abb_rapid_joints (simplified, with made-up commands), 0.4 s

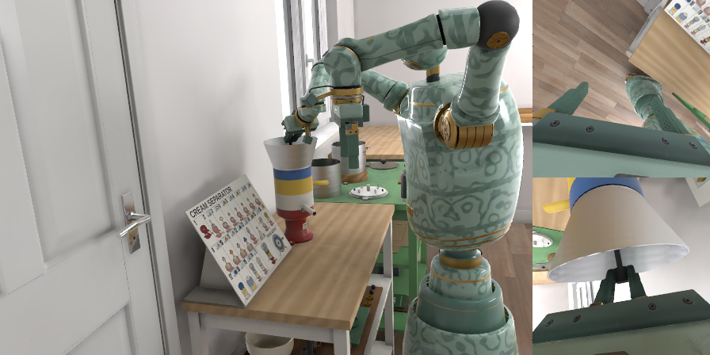R joints 137 26 -124 115 -146 133 93, 493 -260 367, 33 -72 -61, 91 42 1, 22. L joints 8 138 5 111 164 -91 45, 391 380 424, 0 0 -100, 0 -100 0, 110. Torso joints 288. Base. Camera 554 1473 662, 2 -97 -24, -100 0 -8
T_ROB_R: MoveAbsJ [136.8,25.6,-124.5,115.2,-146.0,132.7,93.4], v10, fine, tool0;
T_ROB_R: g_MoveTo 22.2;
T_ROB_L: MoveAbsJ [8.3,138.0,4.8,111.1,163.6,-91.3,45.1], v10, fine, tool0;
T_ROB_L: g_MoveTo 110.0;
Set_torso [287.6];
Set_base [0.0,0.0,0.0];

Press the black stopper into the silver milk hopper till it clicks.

T_ROB_R: MoveAbsJ [136.3,25.4,-124.6,115.1,-146.2,132.6,93.7], v10, fine, tool0;
T_ROB_R: g_MoveTo 42.2;
T_ROB_L: MoveAbsJ [8.2,137.9,4.8,111.1,163.5,-91.2,45.1], v10, fine, tool0;
Set_base [0.0,-0.1,0.0];
